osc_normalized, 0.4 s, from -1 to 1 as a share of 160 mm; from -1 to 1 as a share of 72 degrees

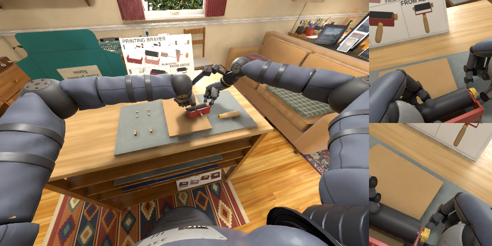R 591 -203 52, -32 26 -91, 93 26 -25, 9, tips 15 30 124, 17 63 124, 7 45 63, -10 43 56, -22 42 51. L 550 -117 82, 1 -44 -90, -96 -26 11, 12, tips 15 -27 124, 15 -66 125, 6 -44 75, -10 -40 66, -22 -40 60. Head -8 49. Camera 115 -12 464, 66 -9 -75, -14 -99 0

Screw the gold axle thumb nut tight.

[0.000, 0.000, 0.000, -0.001, -0.004, 0.001, 0.69, -0.016, -0.135, 0.036, -0.012, 0.114, 0.033, 0.000, 0.000, 0.000, 0.000, 0.000, 0.000, 0.000, 0.000, 0.000, 0.000, 0.000, 0.000, 0.000, 0.000, 0.000, 0.73, 0.007, -0.007, 0.000, 0.000, 0.000, 0.000, 0.000, 0.000, 0.000, 0.000, 0.000, 0.000, 0.000, 0.000, 0.000, 0.000, 0.000]
